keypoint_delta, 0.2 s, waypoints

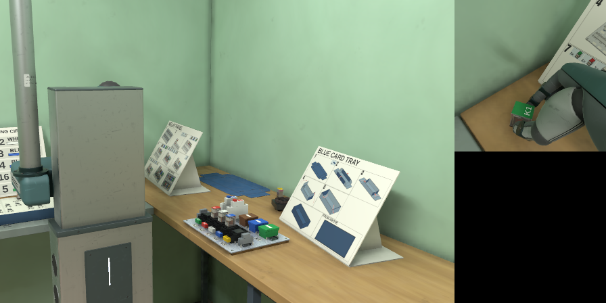R -469 526 2163, -43 87 25, 57 5 82, 8, tips 15 31 124, 15 63 126, 7 44 70. Base. Camera 556, 0 19 98, 100 -2 0

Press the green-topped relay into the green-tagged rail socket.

R512523472477462559478462546t500502499i500497499m500500501 B501500500
